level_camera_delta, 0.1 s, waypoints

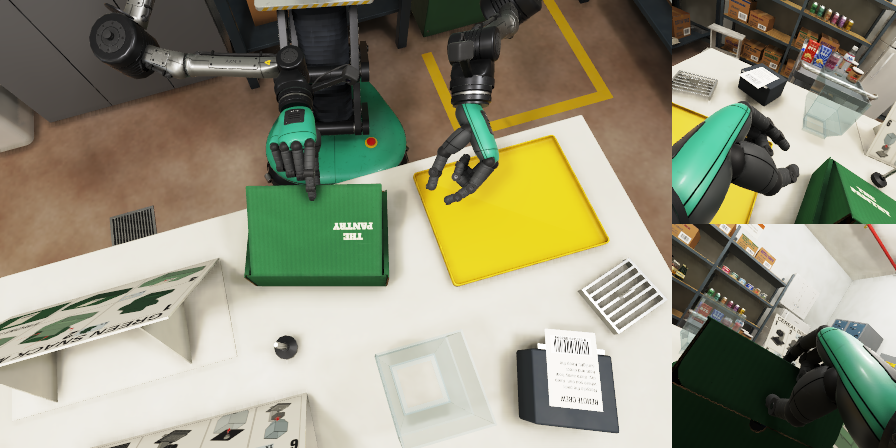R -87 638 292, 11 63 -77, -1 -78 -63, 25, tips 16 22 124, 15 78 126, 6 44 67, -10 40 59, -21 40 54. L 123 613 269, -60 54 -59, -70 0 71, 9, tips 15 -30 125, 15 -65 125, 7 -43 74, -10 -40 66, -21 -39 60. Base. Camera 1635, -7 94 33, 100 8 0

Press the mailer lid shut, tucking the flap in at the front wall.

R502503498497500500499t499499500i500495500m500500503r500500502l501500501 L500501500500500500499t500500500i499500500m500499499l500499499 B501500500
